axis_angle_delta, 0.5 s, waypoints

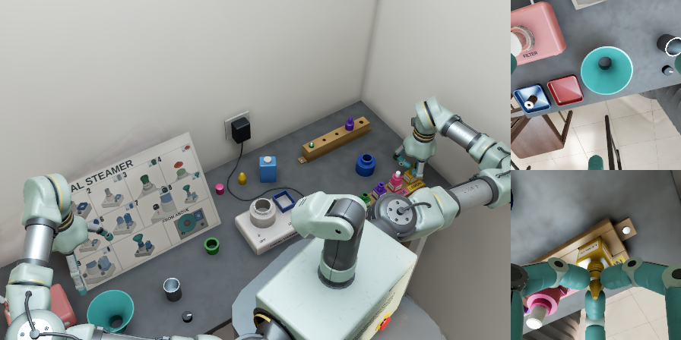R 186 -621 75, 0 0 -100, -97 -26 0, 11, tips 0 -14 132, 12 6 132, -11 6 132. L 515 286 284, 0 0 -100, 0 -100 0, 142, tips 0 82 147, 71 -41 147, -71 -41 147. Base. Camera -239 459 1378, 45 -45 -77, -72 -70 -2

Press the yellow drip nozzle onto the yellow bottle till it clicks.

right position: 0.0 0.0 -0.2; rotation: 0.67 0.74 0.01 0.1; gripper: 1.9; thumb: 0.0 -0.3 0.0; index: 0.3 0.1 0.0; middle: -0.4 0.3 0.0
left position: 0.0 -0.1 0.0
base: 0.0 0.0 0.0
